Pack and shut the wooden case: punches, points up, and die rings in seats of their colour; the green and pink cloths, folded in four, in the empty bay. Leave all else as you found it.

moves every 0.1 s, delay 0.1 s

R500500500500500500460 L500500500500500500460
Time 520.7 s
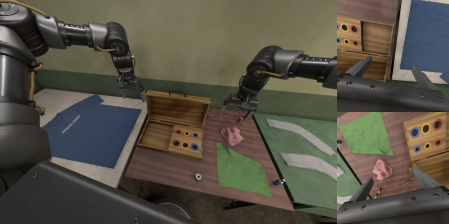C546 R583613350500600500404500529110e606527295 L450601370500600500404500529110e403515334 E517546

R500499499500498500460 L500500498500502500460
R500499498500495500460 L502500495500505500460
R500498497500491500460 L503499491499509500500
R500497495500486500460 L505499487498514501500
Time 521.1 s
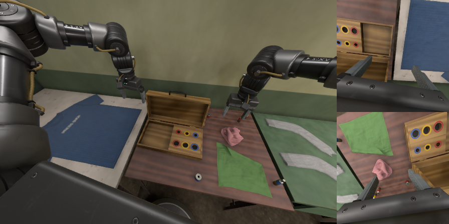C546 R583613349500600500402500521060e607526295 L451601368500600499407500537110e403515333 E517546

R500496494500483500473 L506500485498517501500
R500496494500481500500 L507500483498519501460
R500496494500481500500 L506500482498519501460
R500496493500481500500 L506500482498520501473
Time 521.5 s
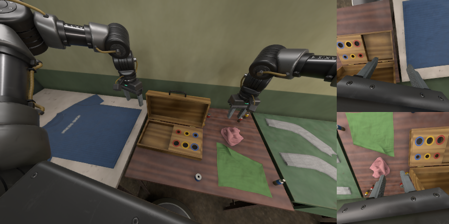C546 R582611347500600500400500498040e608524293 L453601362498600497418500558064e404514333 E517546

R500496493500481500500 L506500483498519502500e506493499
R500496493500480500500 L507500483498519502500e508492499
R500496494500480500500 L507500483499519502500e507493499
R500496494500480500500 L507500483499520501500e506494499
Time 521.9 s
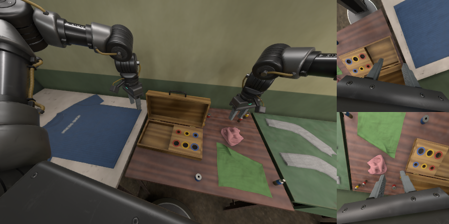C546 R583610344500600500404500471040e609521292 L456601355495600496436500577052e407511333 E517546

R500496494500481500500 L506500483499520501500
R499496493500481500500e501490495 L505500483498520502500
R499496493500481500500 L506500483499519502500
R500495493500481500500 L507500483499519502500
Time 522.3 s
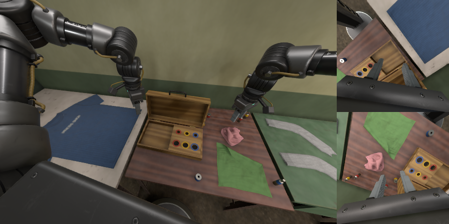C546 R582608342500600500416500446040e610518290 L458601349491600496460500592052e410509333 E517546

R501496494500481500500 L506500483499519502500
R500496494500481500500 L506500484499519502500
R500496494500480500500 L506500484500519502500
R500496493500480500500 L506500484500519502500
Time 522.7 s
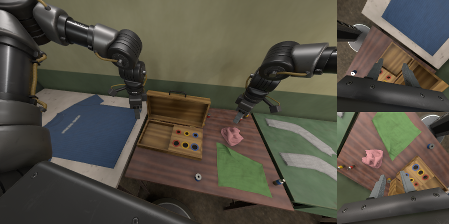C546 R582607339500600500433500426040e611516288 L461602342488599499486500599052e414507333 E517546

R500496493500481500500 L506499483500520503500
R500496493500481500500 L506499483500520503500e514491498
R500496494500481500500 L507500484500519502500e514492498
R500496494500482500500 L506500485500518502500e513492498
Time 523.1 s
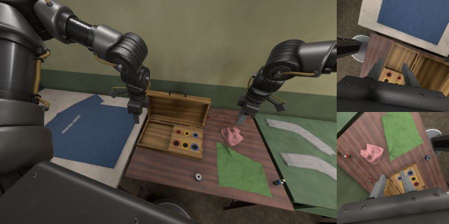C546 R582605337500600501455501410040e611513286 L463601336484599503513499599052e419504333 E517546

R499497495499485500500 L505500488500515501500
R500498497499489500500 L503500491500510501500
R500499498500487500500e497494498 L502500495500506501500
R500499499500479500500
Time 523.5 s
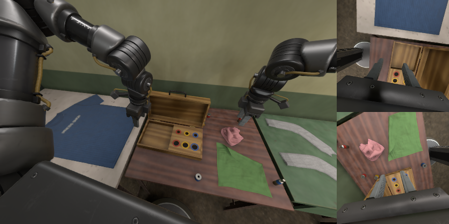C546 R582604335500600500473500404040e611511285 L465601332483598505529500596052e423502332 E517546

R499500500500471500500e500499500
R500500500500466500500
R500500500500464500500
R500500500500461500500
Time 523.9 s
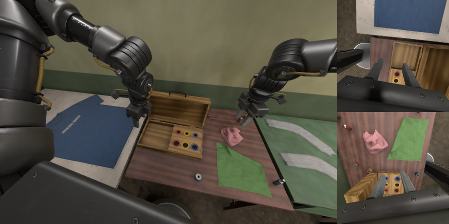C546 R582604335500600500517500402040e611510285 L465601332483598506529500596052e423502333 E517546

R500499500500459500500e502503500
R499499500500458500500
R500500500500457500500
R500500500500456500500e501501500 L500500500
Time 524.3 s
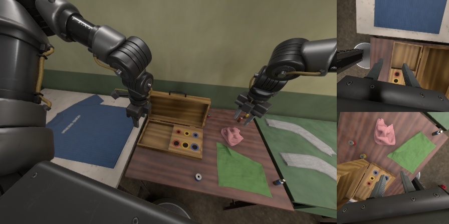C546 R582604335500600500574500432040e610510285 L465601332483598506529500596052e423502332 E517546

R500500499500457500500
R500500500500458500500
R500500500500460500500
R500500500500462500500e502502500
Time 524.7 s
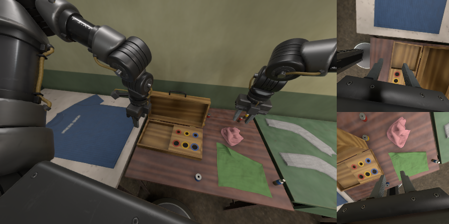C546 R582604335500600500597500477040e610510285 L465601332483598506529500596052e423502332 E517546

R500499500500465501500
R500500500500468501500
R501500500500476500500
hold
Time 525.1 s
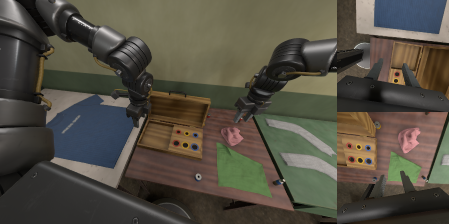C546 R582604335500600500598500520040e610510285 L465602332483598505529500596052e423503333 E517546

hold
R499500500500500500500
hold
hold
R500505500e501506499 L500505500e499506500
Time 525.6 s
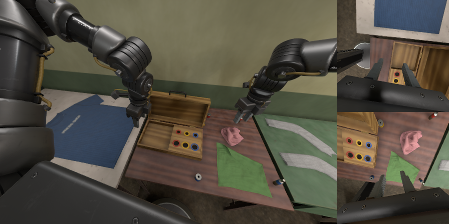C546 R582604335500600500597500523040e610510285 L465602332483598505529500596052e423503333 E517546

R500513499e501514499 L500514500e499514500
R500522499e501522500 L500523500e499523501
R500527500e501525501 L500527500e500526502
R500528501e501526501 L500527500e500526502
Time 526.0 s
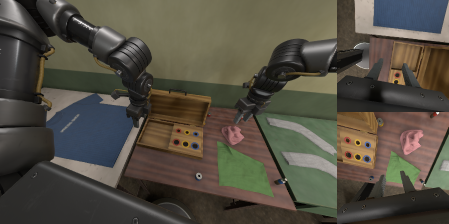C546 R582605335500600500597500523040e611512285 L465602332483598506529500596052e424505333 E517546

R500526500e501525500 L500525500e500524501
R500523500e500523500 L500523500e500523500
R500519499e500521499 L500519499e498520498
R500512500e499515498 L500512499e497514496
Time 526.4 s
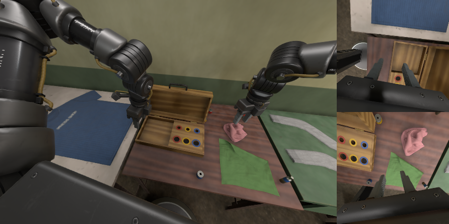C546 R582605335500600500597500523040e611511285 L465603332483598505529500596052e424504333 E517546

Le498506497
hold
hold
L500501500
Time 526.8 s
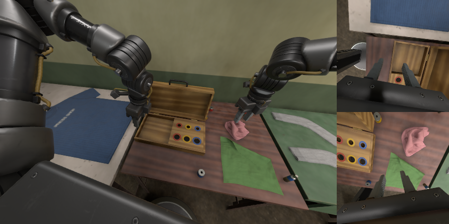C546 R582604335500600500597500523040e610510285 L465601332483598506529500596052e423502332 E517546

hold
hold
B500500495
B499500487
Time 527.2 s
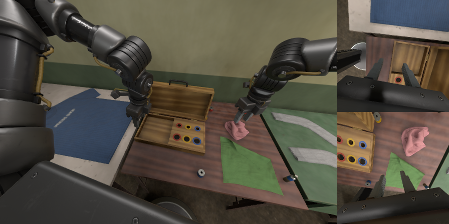C546 R582604335500600500597500523040e610510284 L465601332483598505529500596052e423503333 E517546

B498500476
R502500499 B497500467
R502500498 L502499499 B497500458
B496500449
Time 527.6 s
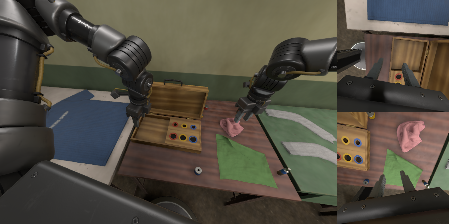C546 R583604335500600500597500523040e612510282 L465601332483598505529500596052e425503333 E517546

R501500499 B495500442
L501500500 B494500435
B494500429
L501500499 B494500424
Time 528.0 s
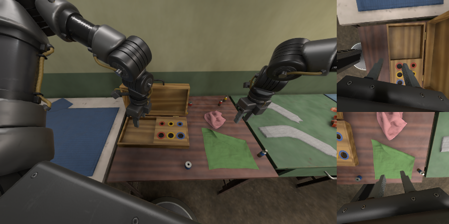C546 R583604335500600500597500523040e612510281 L465601332483598505529500596052e427503334 E517546

R501500499 B494500420
B493501418
B493501416
B493501415
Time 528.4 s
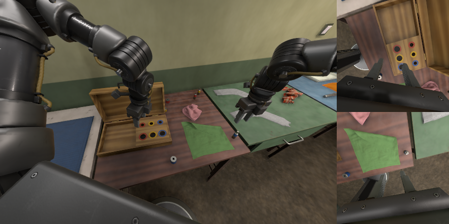C546 R583604335500600500597500523040e613510280 L465601332483598505529500596052e427503334 E517546

B493501415
B493501418
B494500422
B494500426
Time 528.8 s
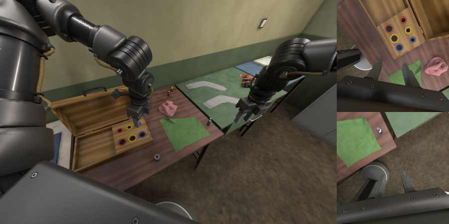C546 R583604335500600500597500523040e612510281 L465601332483598505529500596052e426503334 E517546

B494500429
B494500436
B495500444
R499500500 B496500452
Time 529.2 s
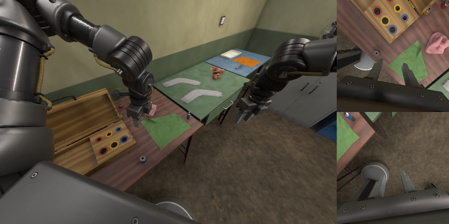C546 R583604335500600500597500523040e612510282 L465601332483598505529500596052e425503334 E517546

R498500501 B497500459
B498500469
L498500500 B498500478
B499500489
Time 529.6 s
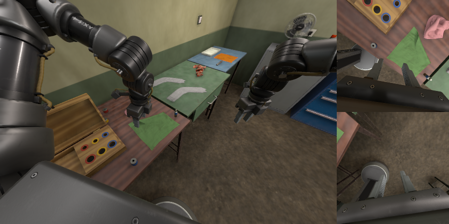C546 R583604335500600500597500523040e611510284 L465601332483598505529500596052e424503333 E517546

R498499501 B502500496
B511500500
B522500501
L501502503499500500500 B535500501
